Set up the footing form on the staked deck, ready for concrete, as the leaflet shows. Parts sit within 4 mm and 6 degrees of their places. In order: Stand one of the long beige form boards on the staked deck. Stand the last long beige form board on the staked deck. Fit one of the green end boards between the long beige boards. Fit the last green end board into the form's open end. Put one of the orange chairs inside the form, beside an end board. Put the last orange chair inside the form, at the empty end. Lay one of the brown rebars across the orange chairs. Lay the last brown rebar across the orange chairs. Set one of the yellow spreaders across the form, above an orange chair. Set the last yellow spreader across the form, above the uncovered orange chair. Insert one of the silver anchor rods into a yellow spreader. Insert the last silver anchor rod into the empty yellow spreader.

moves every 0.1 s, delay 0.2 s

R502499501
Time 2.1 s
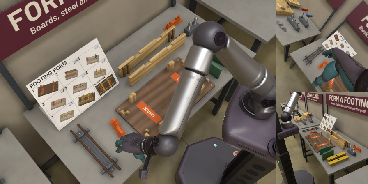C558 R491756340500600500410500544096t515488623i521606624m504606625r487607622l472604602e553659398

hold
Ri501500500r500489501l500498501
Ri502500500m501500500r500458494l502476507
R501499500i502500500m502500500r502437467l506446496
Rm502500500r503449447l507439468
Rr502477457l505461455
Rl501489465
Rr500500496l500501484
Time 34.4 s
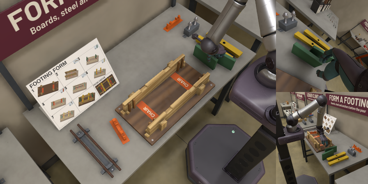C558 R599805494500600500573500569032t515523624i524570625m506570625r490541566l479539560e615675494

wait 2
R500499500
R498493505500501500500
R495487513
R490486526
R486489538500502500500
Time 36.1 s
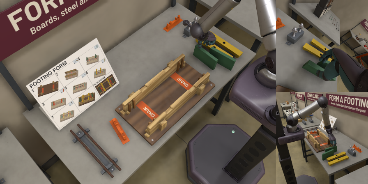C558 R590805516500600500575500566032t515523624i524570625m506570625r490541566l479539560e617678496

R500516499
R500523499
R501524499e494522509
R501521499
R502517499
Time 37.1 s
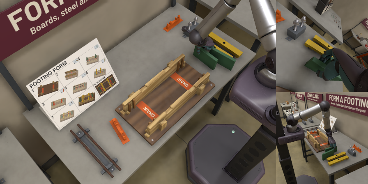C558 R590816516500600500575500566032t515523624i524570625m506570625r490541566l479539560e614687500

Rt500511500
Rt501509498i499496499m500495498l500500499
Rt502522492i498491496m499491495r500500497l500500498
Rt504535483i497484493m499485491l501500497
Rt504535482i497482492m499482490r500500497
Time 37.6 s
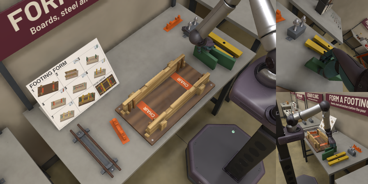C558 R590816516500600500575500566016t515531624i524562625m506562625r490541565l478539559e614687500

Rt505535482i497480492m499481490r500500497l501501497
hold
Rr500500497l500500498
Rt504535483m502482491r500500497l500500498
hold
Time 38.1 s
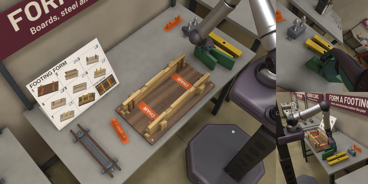C558 R590816516500600500575500566013t515534623i523562625m503561625r490541561l479540555e613687500

Rt503534483r500501497l500501498
R499499502
R497498505t502533484i498481492m499483492l500501498
R494498508
R492499509t502532485i497482493r499501499l500501499
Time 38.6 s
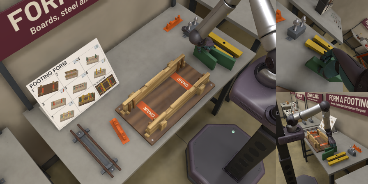C558 R589816517500600500575500566013t516534623i523562625m506561625r490541557l479541552e614687500

R490499511
R490499511t502531486m501484492r499502499
R490499512
R490499511r500501500
R492499509t501517494i500491497m500491496
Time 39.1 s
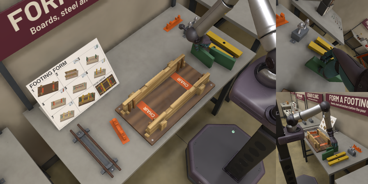C558 R586816521500600500575500566013t515534623i522562625m505561625r490543556l478542551e613689500

R495500505t500501500i500501500m499500500r500499500
R499500502t500498500i499503500m499502500
Rt500497500i499504500m499504500
Rt500492500i500507500m500507500r500499502l500499501
Rm501507500r500497503l501497503
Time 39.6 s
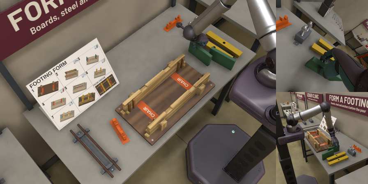C558 R583816524500600500575500566018t515531624i522564625m505563625r490542556l478542551e612690500

Rt500495500i501503500m501503500r500499506l501498505
Ri501500500r500499504
Rr500500503l500500502
Rr500500502l500500502
Rm501500500r500500502
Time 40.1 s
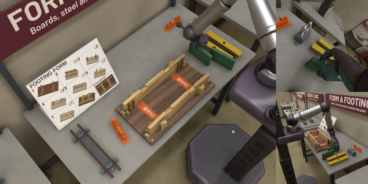C558 R583816524500600500575500566030t515524624i523569625m506569625r490540562l478539556e612690500

Rr500500502
R501495499r500500502l501500502
R501489500r500500502
R501481500r500500502
R501476499l500500501
R500475499
R500477499
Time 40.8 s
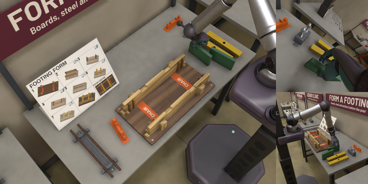C558 R583812524500600500575500566030t515524624i523569625m507569625r490540566l479539559e612688500

R500482499
hold
hold
hold
hold
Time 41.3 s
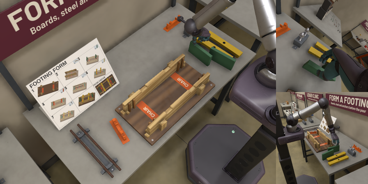C558 R583805524500600500575500566030t515524624i523569625m507569625r490540566l478539559e615681497

R506499493500501500500t500499500i500501500m500501500
R512499487
R517499482500502500500
R517499481
R513500486
R507500492
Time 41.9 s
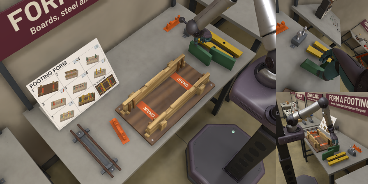C558 R586804521500600500576500565032t515523624i523570625m507570625r490540566l478539559e616680497

hold
hold
hold
R501511499
R501523498
R501532498e491528510
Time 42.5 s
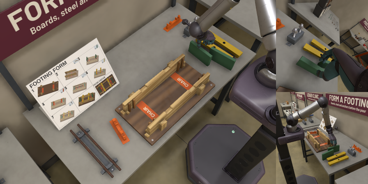C558 R589804517500600500576500564032t515523624i523570625m507570625r490540566l478539559e616679497

R500531499e493528510
R501521499
R501511499
hold
Rt500505500i500494500m500494500
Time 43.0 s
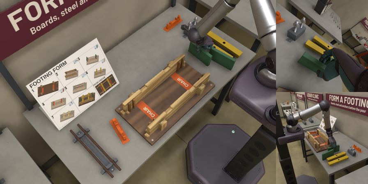C558 R589815517500600500576500564032t515523624i523570625m507570625r490540566l478539559e614687500

Rt500511500i500488500m500488500
Rt500511500
Rt500503500i500494500m500494500
Rt501505498i500497499m499497498
Rt503521492i498490496m499490495r500500498l500500498
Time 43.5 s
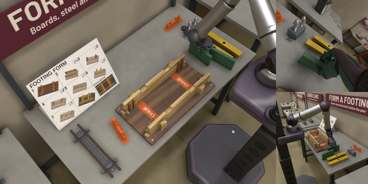C558 R589816517500600500576500564016t514530624i524561626m507561626r490540566l478539559e613688500

Rt504534485i497484493m499485492r500500497l501500497
Rt505537483i497482492m499483491
Rt505537482i497480491m498481490r500500497l501501497
Rr500500497
Rt505535483i497481492l501501498
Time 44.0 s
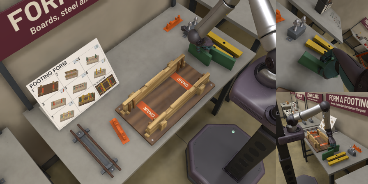C558 R589816517500600500576500564013t515532623i523560625m507560625r490540563l479539557e613688500

Rt504535484m505484492r500500497l500500498
Rt502533485i496483493m505485493l500500498
Rt501531486i495484493m505486493r500501497l500500498
Rt500529488i496485494m503487494l500501498
R501494500t499526490i498486495m502489495
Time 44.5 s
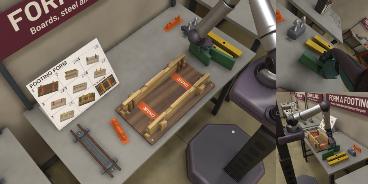C558 R589816517500600500576500564013t517531624i525559625m502558625r490540559l479540553e613688500

R501483499t499525490i498487495m499490495r500501499
R501469500t499523491l500501499
R501455499t500522492i498489496m499489495
R501444499t502523492i498488496m500487495r499501499
R500438499t502525490i498487495m500486494
